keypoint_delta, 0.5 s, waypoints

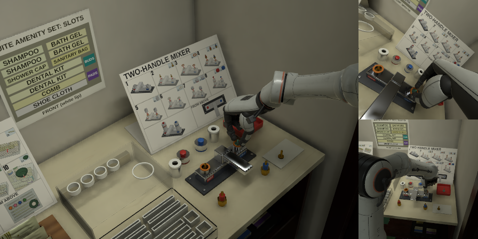R 146 879 945, 0 100 -1, -65 1 76, 4, tips 22 48 177, 23 85 178, 9 62 106, -14 57 94, -30 55 84. Base. Camera 964, -4 64 77, 100 6 0

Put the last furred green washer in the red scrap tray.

R500500500497500504503500497t500509500i501489500m500500499r500500500l500501500 B500500500
